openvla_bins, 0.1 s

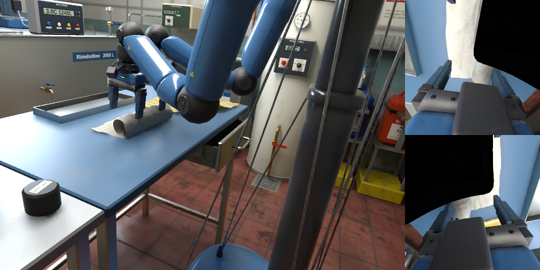R -187 -115 971, -18 90 39, -88 -32 34, 94. L -243 -81 869, -18 90 40, 88 33 -35, 94. Base. Camera 1194, 10 -93 -37

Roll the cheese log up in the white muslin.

120 126 131 128 128 127 255 120 125 131 127 128 127 255 128 128 128
